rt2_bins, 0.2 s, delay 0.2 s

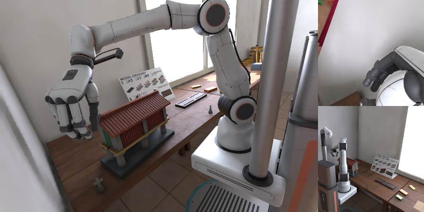R 340 489 1043, -1 3 -100, -50 86 3, 24, tips 21 44 177, 34 89 178, 9 89 178, -14 57 94, -30 55 84. Base. Camera -101 636 1255, 64 -67 -38, -75 -64 -13

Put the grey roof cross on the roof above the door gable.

0 131 132 115 127 129 158 210 128 128 128 128 128 128 128 128 128 128 128 128 128 128 128 128 128 128
